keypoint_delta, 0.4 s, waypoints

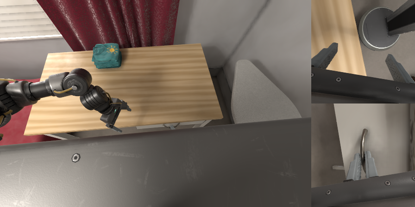R 107 880 215, -39 35 85, -13 -94 32, 10. L -157 654 202, 35 93 -12, -32 0 -95, 105. Base. Camera 1616, 0 91 41, 100 0 0

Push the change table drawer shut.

R503497495502526491492472508 L500500501 B500500500
